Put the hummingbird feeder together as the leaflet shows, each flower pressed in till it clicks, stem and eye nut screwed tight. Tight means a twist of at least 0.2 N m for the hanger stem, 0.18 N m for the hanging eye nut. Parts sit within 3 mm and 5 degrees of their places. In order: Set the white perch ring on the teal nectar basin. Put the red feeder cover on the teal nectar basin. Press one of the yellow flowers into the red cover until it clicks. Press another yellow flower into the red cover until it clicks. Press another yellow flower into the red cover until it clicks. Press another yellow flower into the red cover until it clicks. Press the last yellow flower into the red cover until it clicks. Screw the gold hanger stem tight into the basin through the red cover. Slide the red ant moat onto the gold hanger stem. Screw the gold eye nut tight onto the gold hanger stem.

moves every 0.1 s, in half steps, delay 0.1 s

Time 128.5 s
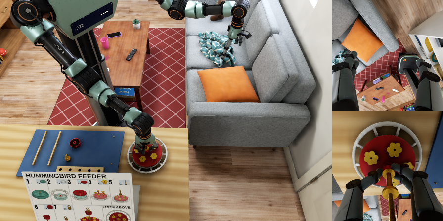C553 R470758388497600503401497511018t500482645i512516646m488518646e408683436 L581710511500600500433500425126t500575645i512426647m488426647e509667548

R497498508499534502500
hold
R497500508500500500500
hold
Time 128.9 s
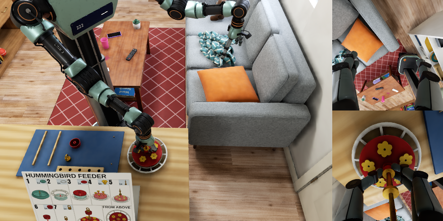C553 R470759387497600503411496545018t500482645i512516646m488518646e408683436 L581710511500600500434500425126t500575645i512426647m488426647e509667548

hold
Rt500507498i500496499m500494498
Rt500499500i500501500m500501500
Rt500498500i500502500m500502500
Rt500497500i500503500m500503500
R497498508500472500500t500497500i500503500m500503500
R497496508501430498500
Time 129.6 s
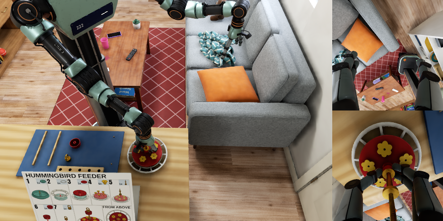C553 R470759388497600503411496545022t500480645i512518646m488520647e408683436 L581710511500600500434500425126t500575645i512426647m488426647e509667548

R497496508502402497500t500499500
R496498509502394497500i500502500m500501500
R496498509502394497500t500499500
R497498508502396497500i500502501
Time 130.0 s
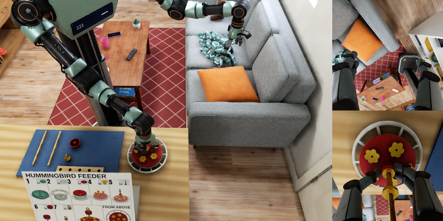C553 R470759388497600503401497483027t500478645i512521646m488522647e408683437 L581710511500600500433500425126t500575645i512426647m488426647e509667548

R497496508504394498500
R495496506504394498500t500499501
R494498508504392495500
R494498508504392495500
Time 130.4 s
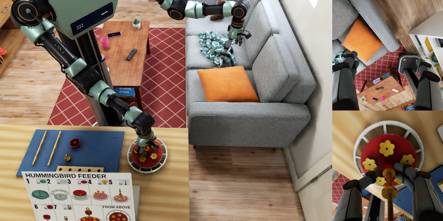C553 R470758388496600503441500419029t500477645i512523647m488523647e408683437 L581710511500600500434500425126t500575645i512426647m488426647e509667548

R495498506502394497500
R495496506502394497500
R495498506502394497500
R494498505502394497500
